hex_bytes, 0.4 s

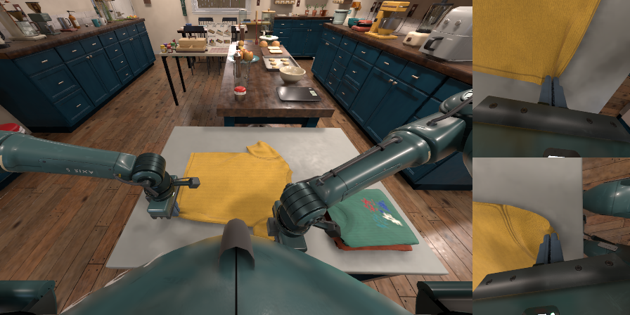R 119 471 139, 0 100 1, 1 1 -100, 2. L -194 481 224, 0 100 0, -1 0 -100, 2. Base. Head 0 46. Camera 1300, 0 72 69, 100 0 0

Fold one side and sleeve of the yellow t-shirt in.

80472262679D80D812FFF8047B675D79F801801FFE800800800800800
